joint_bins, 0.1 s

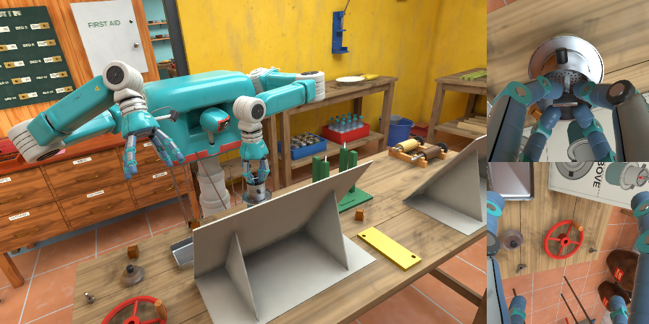R joints 72 69 -35 119 79 -102 99, 474 -280 1094, 47 0 -88, 69 -62 37, 126, tips 0 -73 123, 72 0 123, 0 72 123, -72 0 123. L joints 93 25 -74 86 -87 90 -168, 440 4 947, -1 1 -100, -39 92 1, 21, tips 0 16 123, 15 0 123, 0 -19 123, -16 0 123. Torso joints 409. Base. Camera 1095 -339 1358, -82 38 -43, 47 88 -11

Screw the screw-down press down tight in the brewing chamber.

128 128 128 128 128 128 128 255 128 128 128 128 128 128 128 128 128 128 128 128 128 128 128 128 128 128 128 37 128 128 128 128 128 128 128 128 128 128 128 128 128 128 128 128
